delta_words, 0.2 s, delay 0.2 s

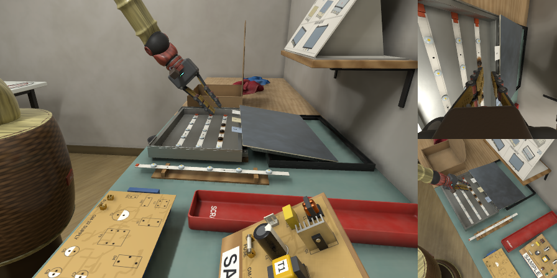R 15 222 865, 68 73 -9, 73 -68 -8, 20. Base. Camera 300, 0 37 93, 100 0 0

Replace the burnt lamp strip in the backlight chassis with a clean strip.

R left 11 up 2 near 19 tipaway 2 tipleft 17 B500500500
